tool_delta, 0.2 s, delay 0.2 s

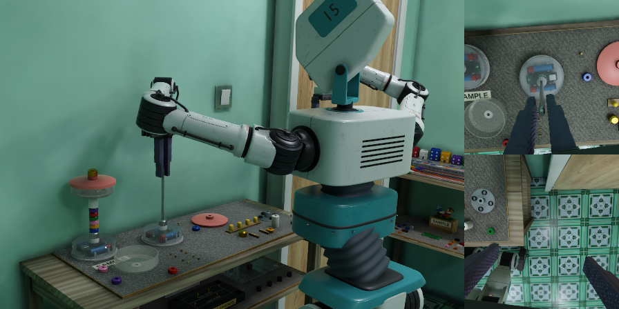R 358 305 1845, 0 100 0, 81 0 59, 128. L -199 395 1526, 0 100 0, 64 0 77, 16. Base. Camera 621, 1 21 98, 100 -3 0

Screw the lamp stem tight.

L500500500500500403500 B500500500
